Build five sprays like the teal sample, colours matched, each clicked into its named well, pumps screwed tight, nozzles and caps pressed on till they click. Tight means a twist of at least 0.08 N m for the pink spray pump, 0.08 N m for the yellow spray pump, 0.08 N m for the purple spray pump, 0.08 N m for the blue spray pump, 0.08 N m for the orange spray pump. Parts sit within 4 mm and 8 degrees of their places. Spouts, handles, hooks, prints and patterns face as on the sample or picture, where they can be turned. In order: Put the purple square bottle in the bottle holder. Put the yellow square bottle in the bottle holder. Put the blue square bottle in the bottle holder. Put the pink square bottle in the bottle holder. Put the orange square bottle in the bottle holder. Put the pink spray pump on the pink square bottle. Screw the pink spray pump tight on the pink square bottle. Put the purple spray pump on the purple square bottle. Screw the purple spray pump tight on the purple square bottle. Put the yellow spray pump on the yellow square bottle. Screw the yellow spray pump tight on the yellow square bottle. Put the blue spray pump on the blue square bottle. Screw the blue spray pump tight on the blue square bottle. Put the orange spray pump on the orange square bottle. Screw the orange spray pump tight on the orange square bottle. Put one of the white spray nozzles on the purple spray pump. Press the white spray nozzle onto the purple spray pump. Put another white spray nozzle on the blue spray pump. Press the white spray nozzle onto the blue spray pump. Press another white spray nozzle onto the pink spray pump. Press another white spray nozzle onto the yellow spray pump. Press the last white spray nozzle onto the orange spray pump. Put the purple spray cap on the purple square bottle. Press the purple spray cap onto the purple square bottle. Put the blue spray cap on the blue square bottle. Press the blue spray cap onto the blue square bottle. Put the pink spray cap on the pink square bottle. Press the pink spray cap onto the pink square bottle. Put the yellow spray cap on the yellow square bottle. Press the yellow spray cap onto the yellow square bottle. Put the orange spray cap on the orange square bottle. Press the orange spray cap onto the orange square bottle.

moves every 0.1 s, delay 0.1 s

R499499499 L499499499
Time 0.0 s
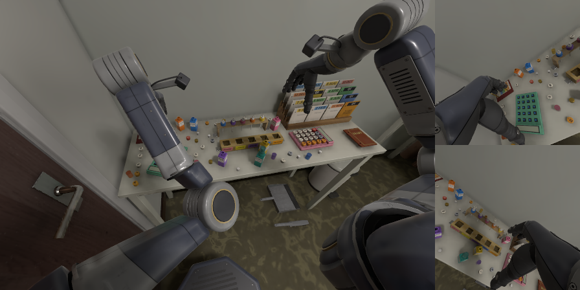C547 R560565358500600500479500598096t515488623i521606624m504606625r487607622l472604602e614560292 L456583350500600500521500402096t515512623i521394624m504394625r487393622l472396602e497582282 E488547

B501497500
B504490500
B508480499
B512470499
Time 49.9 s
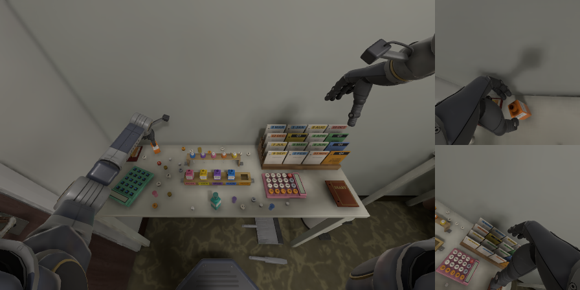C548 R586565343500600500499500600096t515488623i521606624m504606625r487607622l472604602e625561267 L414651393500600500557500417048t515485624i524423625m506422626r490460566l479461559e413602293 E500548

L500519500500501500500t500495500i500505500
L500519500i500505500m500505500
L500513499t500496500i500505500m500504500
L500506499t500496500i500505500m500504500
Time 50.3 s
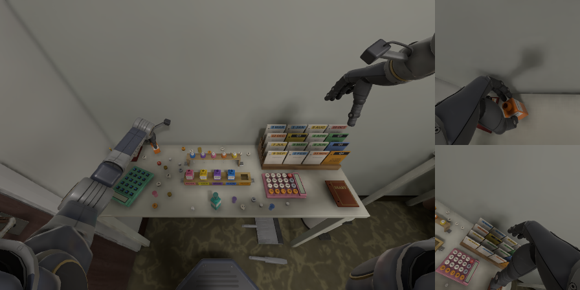C548 R586565343500600500499500600096t515488623i521606624m504606625r487607622l472604602e625561267 L414658393500600500556500417038t515480624i524428625m506427625r490460566l479461559e414603293 E500548

Li500505500m500505500
Lt500496500i500505500m500505500
Lt500496500i500505500m500504500
Lt500501500i500499500m500505500
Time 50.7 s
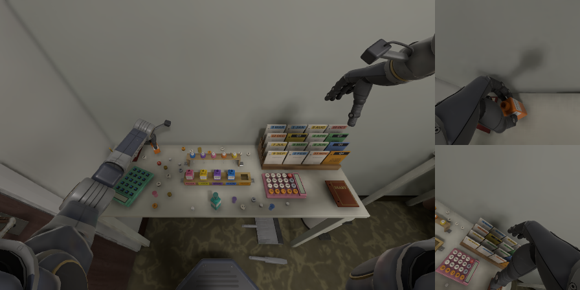C548 R586565343500600500499500600096t515488623i521606624m504606625r487607622l472604602e625561267 L414659393500600500556500417030t515478624i524433626m506433625r490460566l479461559e415604293 E500548

L500498499t500495499i500502499m500502499
L500493499t501486497i499506498m500505498r500499498l500500498
L501485498t502478494i499510497m500507496r500500497
L506470496500503500500t502478494i498510497m500509496l501500497e492493500
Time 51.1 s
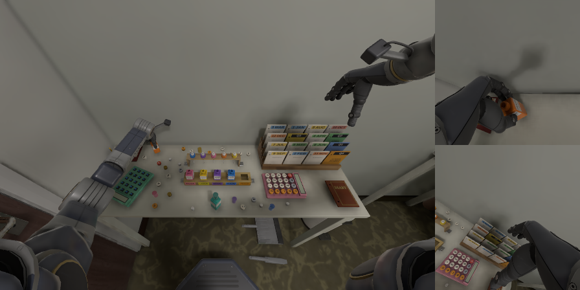C548 R586565343500600500499500600096t515488623i521606624m504606625r487607622l472604602e625561267 L414657393500600500556500417028t515476624i524434625m506434625r490460565l479460558e414604293 E500548

L514457493500505500500i498511497m499510496r500500497e489491500
L524457488500506500500r500500497l501499498
L534464485500506500500l500500498
L542472483500506500500m500509497r500500497l500500498
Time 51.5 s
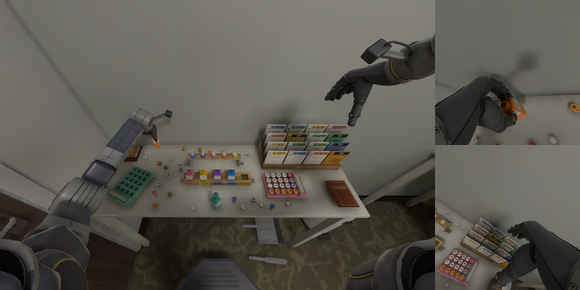C548 R586565343500600500499500600096t515488623i521606624m504606625r487607622l472604602e625560267 L423640390500600501550501413026t515475624i523434625m506434625r490460561l479460555e411601292 E500548

L546478482499507500500
L547483481499507500500i499511497r500499497l500499498e507500505
L548487480500506500500e508499506
L549490479500506499500
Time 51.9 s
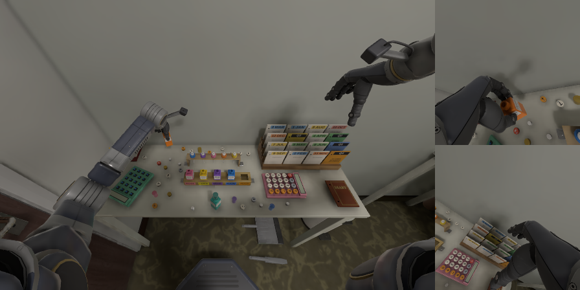C548 R586565343500600500499500600096t515488623i521606624m504606625r487607622l472604602e624560267 L440632383500600501542501409026t515475624i523434625m506434625r491460559l479460553e412602293 E500548

L549492479499506499500r499499498l500499498
L549495479499506500500
L549496480500506500500e517499510
L549497480500506500500t501479494r500498499
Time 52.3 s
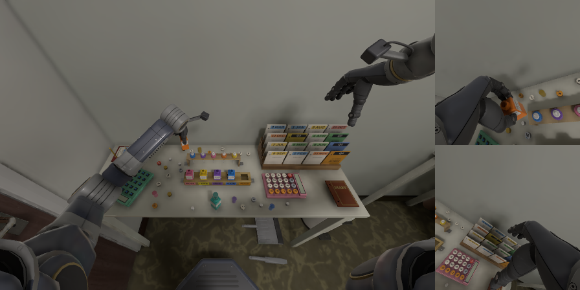C548 R586565343500600500499500600096t515488623i521606624m504606625r487607622l472604602e625560267 L462629375500600500533500406026t515475624i523434625m506434625r490459556l478459551e418603295 E500548

L548497480500507500500
L549498479500507499500
L548499479499506499500e524497510
L548501480499506500500e526495511
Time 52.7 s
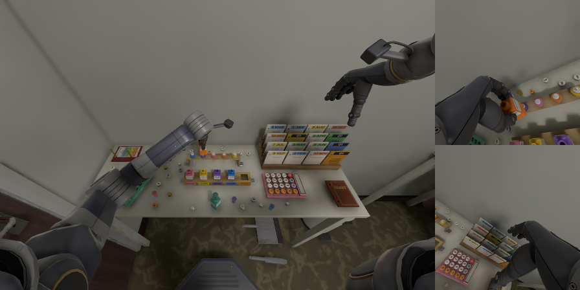C548 R586565343500600500499500600096t515488623i521606624m504606625r487607622l472604602e624561267 L487628365500600501523500403026t515475624i523435625m506434625r490457556l478458551e427603299 E500548

L548503480500506500500e528497509
L549505480500506500500e530498507
L548507480500506500500e530498505
L547510480500507499500e530499503
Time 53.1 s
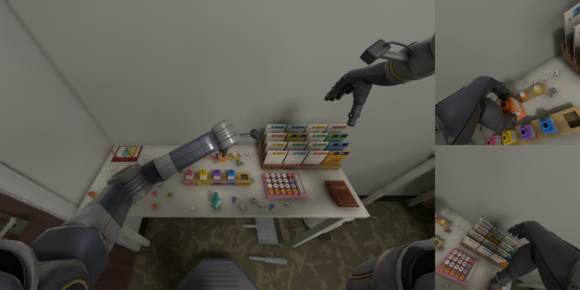C548 R586565343500600500499500600096t515488623i521606624m504606625r487607622l472604602e624561267 L506629358500600500515500401026t515475624i523435625m506434625r490457556l478458551e440602304 E500548

L545515480500507499500e529501500
L541524482500506499500e527504497
L534531485500506500500
L521531490501505500500
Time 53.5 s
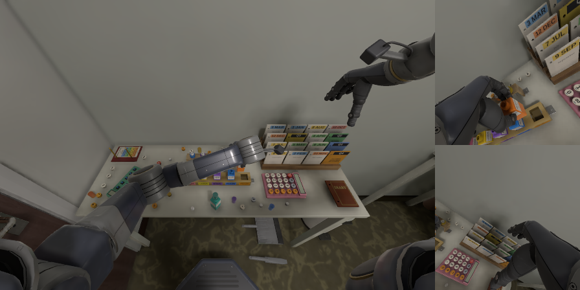C548 R586565343500600500499500600096t515488623i521606624m504606625r487607622l472604602e624560267 L528639349500600500504500400026t515475624i523435625m506434625r490457556l478458551e452602304 E500548

L508525495501503499500
L501514498
L499504499
hold
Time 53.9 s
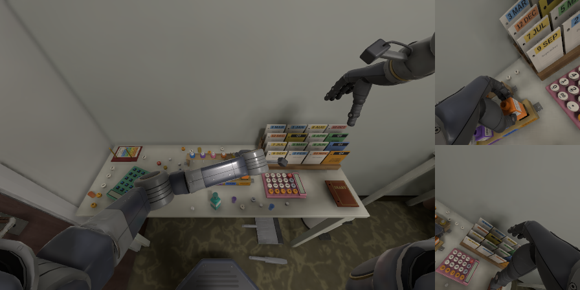C548 R586565343500600500499500600096t515488623i521606624m504606625r487607622l472604602e624560267 L532648347500600500500500400026t515476624i523434625m506434625r490457556l478458551e455606301 E500548

L499499499
hold
L498501499501499499500
L498504499501499498500
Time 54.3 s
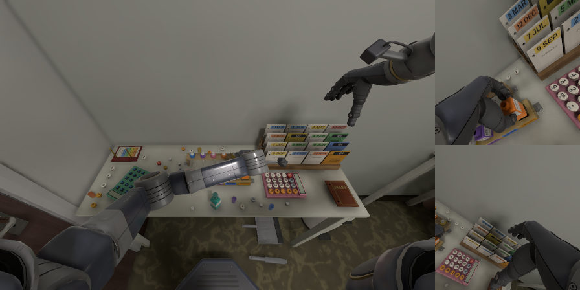C548 R586565343500600500499500600096t515488623i521606624m504606625r487607622l472604602e624560267 L532648347501600500500500400027t515476624i523434625m506434625r490457556l478458551e455606301 E500548

L499505499501500498500
L499505499
L499506499
L499506499
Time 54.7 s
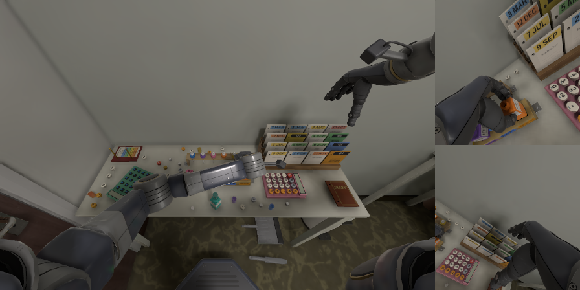C548 R586565343500600500499500600096t515488623i521606624m504606625r487607622l472604602e624560267 L532651347503600502501502400027t515476624i523434625m506434625r490457556l478458551e454607300 E500548

L499503499
hold
hold
L499504499500504500500t504468489i498517495m499515494r500500501
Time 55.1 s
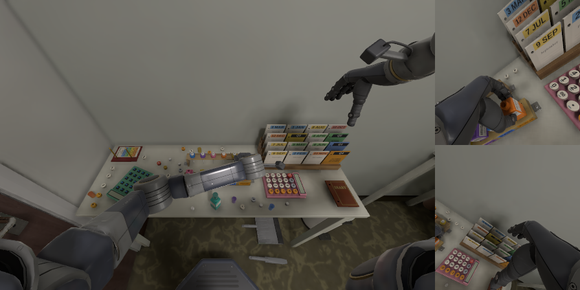C548 R586565343500600500499500600096t515488623i521606624m504606625r487607622l472604602e624560267 L532652347503600502501502400027t515476624i523434625m506434625r490457556l478458551e454608299 E500548

L499508499500509500500t505460483i497521492m499519491
L498510499500514500500t506459482i497522492m499520491e486502500
L498511499500516500500t505458481i497523491m500520491e484501500
L498512498499511500500r500500499
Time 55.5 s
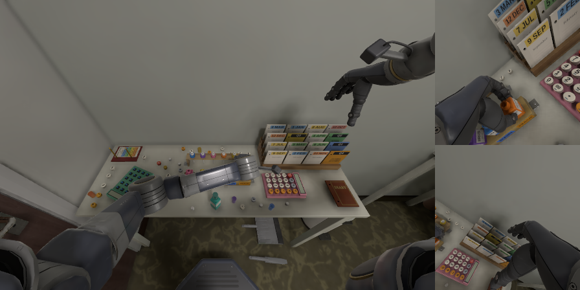C548 R586565343500600500499500600096t515488623i521606624m504606625r487607622l472604602e624560267 L532655348503600501488502401026t517475624i522434625m505435625r490457556l478458551e451609299 E500548

L498513497
L498515497498501501500t499458481i498524491m498518492
L497519496t500458481i498523491m498518491
L497519496498500502500
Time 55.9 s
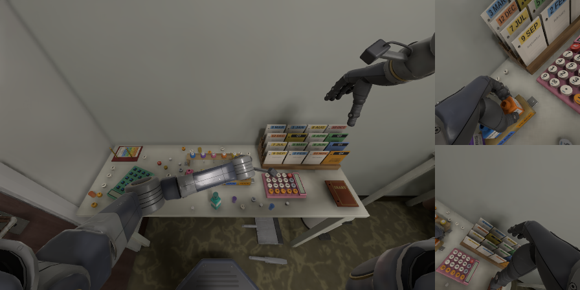C548 R586565344500600500499500600096t515488623i521606624m504606625r487607622l472604602e625561268 L532658349503600500478501402025t520475624i522434625m506436624r490457556l478458551e449610299 E500548

L497517496
L498512497
L498507497499499501500
L498507497
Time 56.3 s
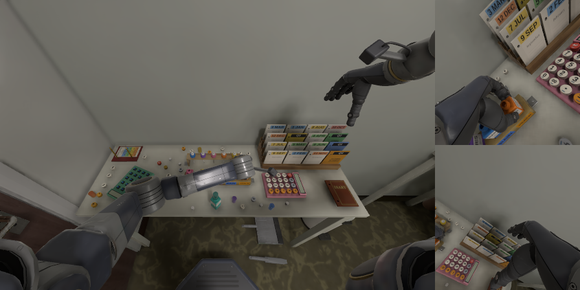C548 R586565344500600500499500600096t515488623i521606624m504606625r487607622l472604602e624561268 L532658348503600500478500402025t520475624i521434625m507437624r490457556l478458551e449609299 E500548

L498507497500500500500
hold
hold
L499504498t500467488i499518495m499514495
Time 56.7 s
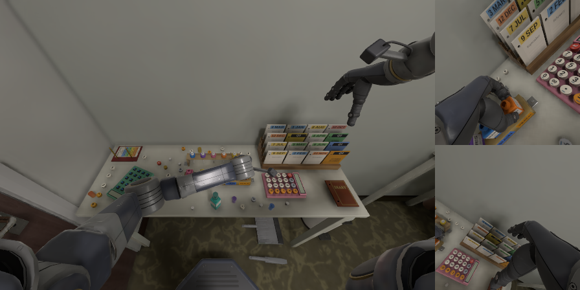C548 R586565344500600500499500600096t515488623i521606624m504606625r487607622l472604602e624560268 L532658348503600500478501402025t520475624i521434625m507436624r490457556l478458551e448610299 E500548

L500501498t500488498i500506499m500505499
L500500498500500500500t500501500i500499500m500499500
L500499498t500502500i500498500m500498500
L500494497t500503499i500497499m500497499
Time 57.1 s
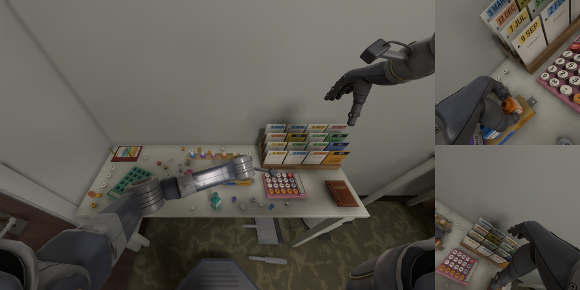C548 R586565343500600500499500600096t515488623i521606624m504606625r487607622l472604602e624560267 L532657348503600500478501402028t520477625i522432626m506435625r490457556l478458551e448610298 E500548

L499487498t500503500i500496500m500496500
L499480499t498509500i501489500m500488500r500502504l500501504
L497476500501499500500t496507500r500501504l500501503e499490508
L485475508500497501500t496505500i502495500r500502507l501502506
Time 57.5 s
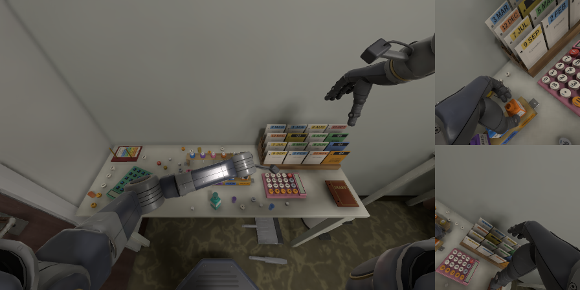C548 R586565343500600500499500600096t515488623i521606624m504606625r487607622l472604602e624560267 L532651347503600500478501402042t520483624i522424626m507426625r490458558l478459552e448609299 E500548

L472476517500495501500t497501500m500498500l500501503
L464483524500494501500t498500500r500500504l500500503
L461491526500493501500r500500502l500500502
L459495526500493501500r500500502e480496500
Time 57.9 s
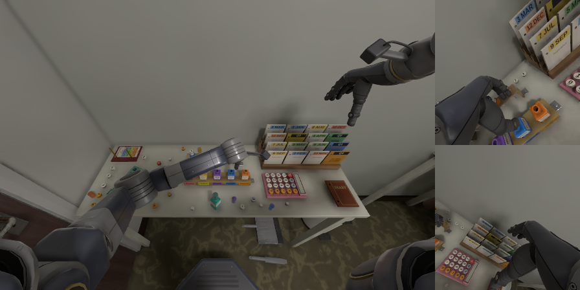C548 R586565343500600500499500600096t515488623i521606624m504606625r487607622l472604602e624560267 L522643354502600501485501401049t516485624i524422625m506422625r490459563l478460557e443605301 E500548

L459497526500494501500l500500502e479496499
L459499526500494500500r500500502l500500501e482497498
L461502525500494500500e485498498
L470507519500495501500l501501501
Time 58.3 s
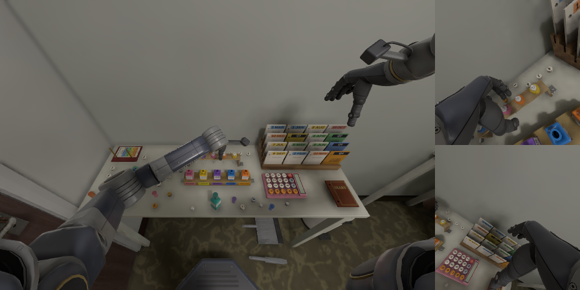C548 R586565343500600500499500600096t515488623i521606624m504606625r487607622l472604602e624561267 L502642367501600500496500400049t515485624i524422625m506422625r490459566l478460559e434605301 E500548

L481510511500497501500
L491507504500498500500
hold
hold
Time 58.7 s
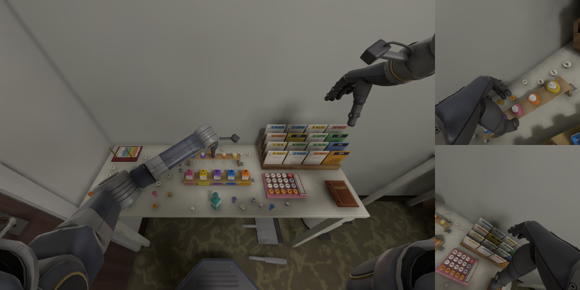C548 R586565343500600500499500600096t515488623i521606624m504606625r487607622l472604602e624561267 L495646372500600500500500400049t515485624i524422625m506422625r490459566l479461560e431605299 E500548

hold
L499509498t500496500i500504500m500503500
L499518498t500495500i500505500m500504500
L500518499t500495500i500505500m500504501
L500512499t500496500i500505500m500504501
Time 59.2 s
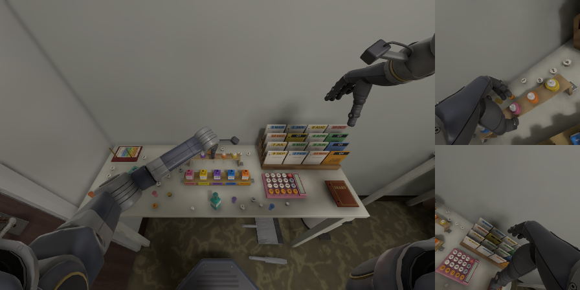C548 R586565343500600500499500600096t515488623i521606624m504606625r487607622l472604602e624561267 L495649372500600500500500400043t515483624i524425626m506424625r490459566l479461560e431607298 E500548

L499506499t500496500i500505500m500504500
Li500505500m500506500
Lt500496500i500505500m500506500
Lt499496500i500505500m500505500
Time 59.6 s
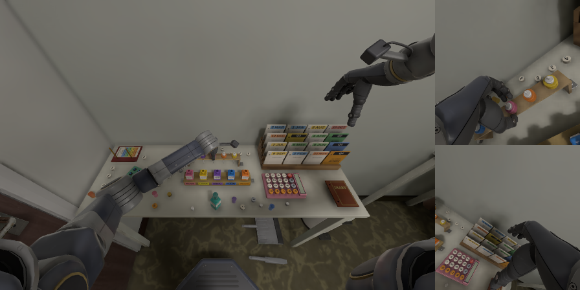C548 R586565343500600500499500600096t515488623i521606624m504606625r487607622l472604602e624561267 L495653372500600500500500400033t516478624i524431626m506429625r490459566l479461560e432608297 E500548

Li500505500m500505500
Lt500496500i500506500m500505500
Lt500496500i500506500m500505500
Lt500496500i500506500m500506500
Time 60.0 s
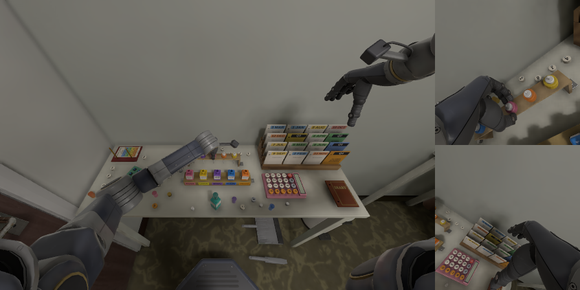C548 R586565343500600500499500600096t515488623i521606624m504606625r487607622l472604602e624561267 L495653372500600500500500400023t515474624i524437626m506436626r490459566l479461560e432608297 E500548

L499493499t500498499i500502499m500501499
L499485499t501493498i499503498m500503498r500500499l500499499
L499473498t501487497i499505498m499505497r500500497l500500497e498489509
L499465499t501486497i499506498l501500497e497485511
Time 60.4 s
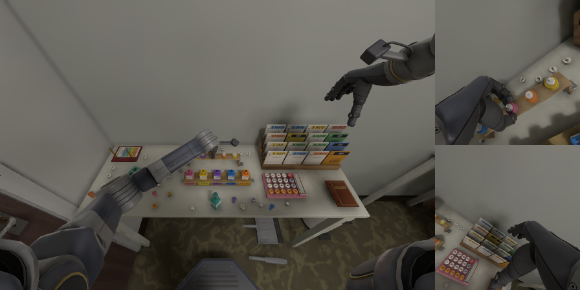C548 R586565343500600500499500600096t515488623i521606624m504606625r487607622l472604602e624561267 L495650372500600500500500400021t515474624i524439625m507438625r490459566l479461560e431607298 E500548

L499465499m500506498r500500497l501500497
L497469497500502500500i499507498r500500497l501499497
L486475486500507500500m500507498
L472481474500513500500r500500497l500500498
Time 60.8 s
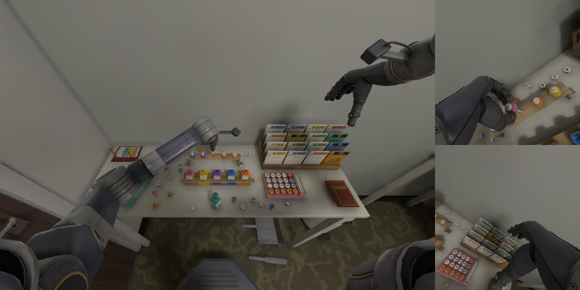C548 R586565343500600500499500600096t515488623i521606624m504606625r487607622l472604602e624561267 L495637371500600500500500400019t515472624i524439625m506438625r490459563l479461556e430602302 E500548

L464488468500516500500t501487497i498507498r499500497l500500498e459509474
L462494465500517500500
L462498464499517500500r500499497l500499498
L464499466499517500500
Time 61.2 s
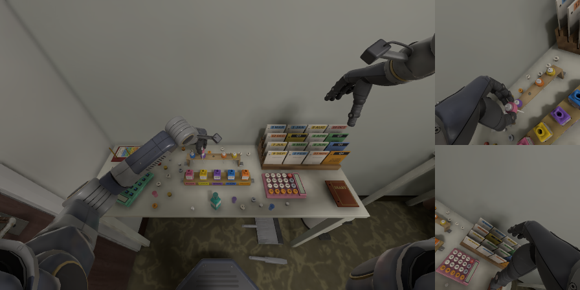C548 R586565343500600500499500600096t515488623i521606624m504606625r487607622l472604602e625561267 L481630359500600501477501403019t515473624i524439625m506438626r490460559l479460553e414606291 E500548

L472502474500513500500
L481504482500509500500r499499499l500499499e485504477
L491503490
hold
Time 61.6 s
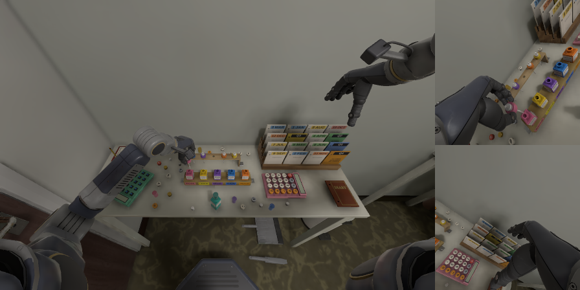C548 R586565343500600500499500600096t515488623i521606624m504606625r487607622l472604602e625561267 L470630348500600501460501408019t515473624i524439625m506438626r490459557l479459552e404610276 E500548

Lr500499499
hold
hold
L499501500
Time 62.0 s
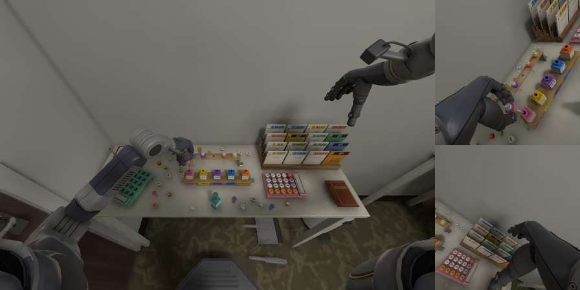C548 R586565343500600500499500600096t515488623i521606624m504606625r487607622l472604602e624561267 L469631347500600500458501409019t515473624i524439625m506438626r490458556l478459551e403610275 E500548

L500505500499500501500
L500514500
L500522499
L500526499
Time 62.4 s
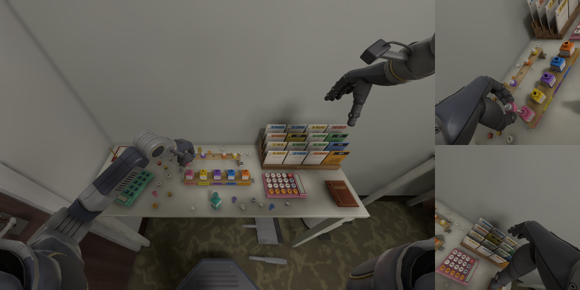C548 R586565343500600500499500600096t515488623i521606624m504606625r487607622l472604602e624561267 L469635347499600499458499409019t515473624i524439625m506438626r490457556l478459551e404611275 E500548

L499527499501500500500
L499521499
L499513499
L500506499
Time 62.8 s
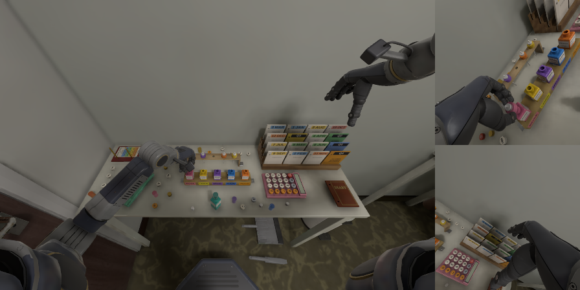C548 R586565343500600500499500600096t515488623i521606624m504606625r487607622l472604602e625561267 L469645347499600500458500409019t515473624i524439625m506438626r490457556l478459551e406616269 E500548

hold
hold
hold
L499500498t501489497i499505498m500505497
L499501498t501490498m500505498
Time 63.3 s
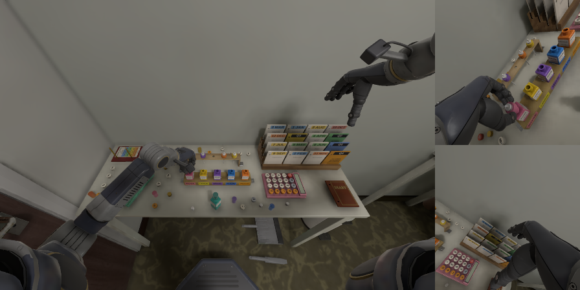C548 R586565343500600500499500600096t515488623i521606624m504606625r487607622l472604602e624561267 L469646347499600500458500409019t515473624i524439625m506438626r490457556l478459551e406616269 E500548

L500503499501500501500t500491498i499504499m500504498
L500504499t500492498e498498501
L500504499t500493498m500503499e498498501
L499503499500501500500i500504499r500500501l500500501e499500500
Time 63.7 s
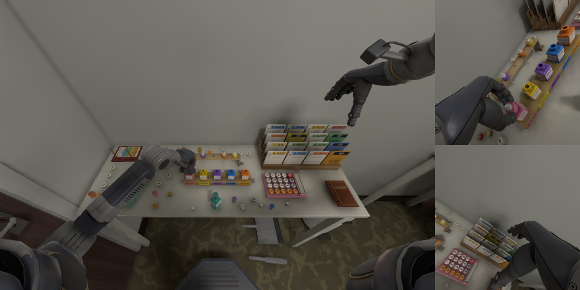C548 R586565343500600500499500600096t515488623i521606624m504606625r487607622l472604602e624561267 L469648347498600501458500409020t515473624i523439626m506438625r490457556l478459551e406617268 E500548

L499502499499506499500
L499500499499514498500t501493499i500503499
L499500498499529499500r500500501
L499500498500543500500l501501501
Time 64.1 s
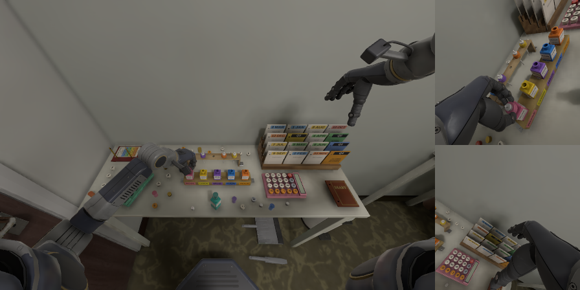C548 R586565343500600500499500600096t515488623i521606624m504606625r487607622l472604602e624560267 L469648347500600500449500414020t515473624i524439626m506438625r490457557l478459552e404615268 E500548

L499500498500549500500t500494499
L500500498500551499500
L500500498500551499500i499504499
L499500498500551499500
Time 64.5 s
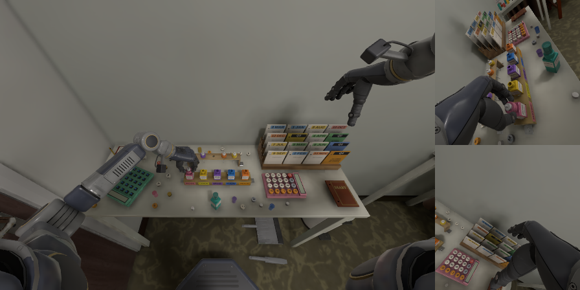C548 R586565343500600500499500600096t515488623i521606624m504606625r487607622l472604602e625560267 L469649347499600500403499476020t515473624i524439626m506438626r490458558l479459553e400605278 E500548

L499500498500551500500
L499500498500551500500e528475542
L499500498500551500500
L499500499500550500500
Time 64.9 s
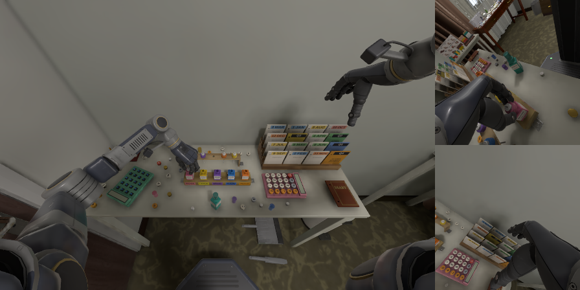C548 R586565343500600500499500600096t515488623i521606624m504606625r487607622l472604602e625560267 L469649346500600500414500551020t515473625i524439626m506438626r490458558l479459553e409596295 E500548

L499499499500550500500
L499499499500551500500e541478525
L499500499501551500500
L499500499501547500500
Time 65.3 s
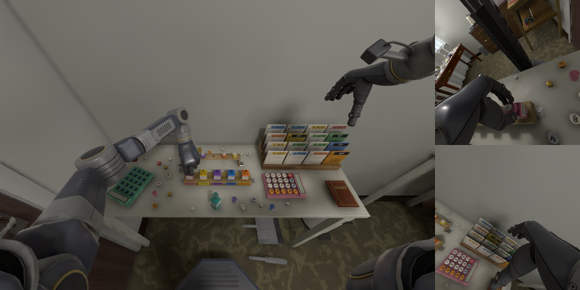C548 R586565343500600500499500600096t515488623i521606624m504606625r487607622l472604602e625561267 L468649346500600500473500596020t515473625i524439626m506438625r490458558l479459553e426587308 E500548

L499499498500529500500
L499500498500511501500
hold
hold
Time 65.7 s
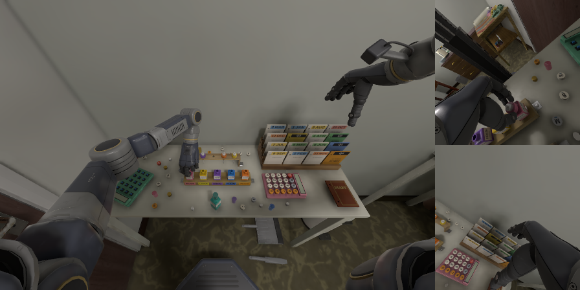C548 R586565343500600500499500600096t515488623i521606624m504606625r487607622l472604602e624560267 L468649346500600500509500600020t516474625i524439626m506438625r490458558l479459553e434584311 E500548

Lt499495498i499502499m500502499r500500501
Lt500498500i500501500m500501500r500501500
Lt500501500i500499500m500499500r500500499
L499499499t500502500i500498500m500498500r500500499
Lt500503500i500496500m500496500
Lt500504500i500495500m500495500
Li500492500m500493500r500500503l500501502
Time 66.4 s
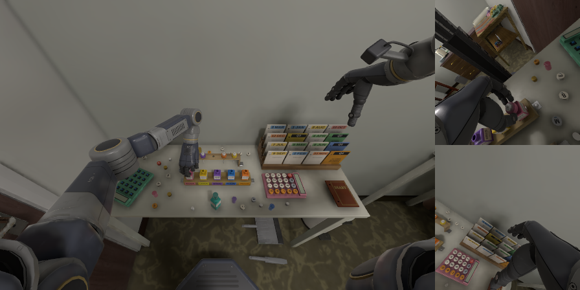C548 R586565343500600500499500600096t515488623i521606624m504606625r487607622l472604602e624561267 L468649346500600500509500600024t516476625i524437626m506436625r490458558l479460553e434584311 E500548

Lt499500500i500494500r500500504l501502503
Lr500501503l500501505
Lr500500502
L499500499500496499500r500500502l500500503
